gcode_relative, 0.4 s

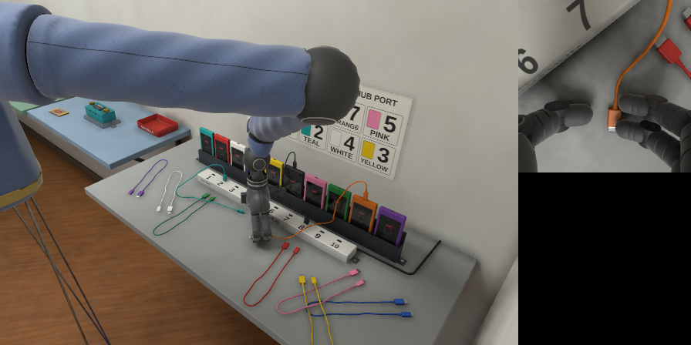R 657 -302 859, -1 -5 -100, -56 -83 5, 25, tips 0 -24 159, 15 24 160, -15 23 159. Base. Camera 39 -950 1661, 58 61 -54, 73 -69 1

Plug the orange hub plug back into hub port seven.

G91 G1 X-5.7 Y-10.5 Z-2.3 A7.7 B2.3 C1.0 S13.3
M100 (thumb) 0.0 1.2 0.0
M100 (index) 0.0 -5.2 0.0
M100 (middle) 0.0 -5.7 -0.3
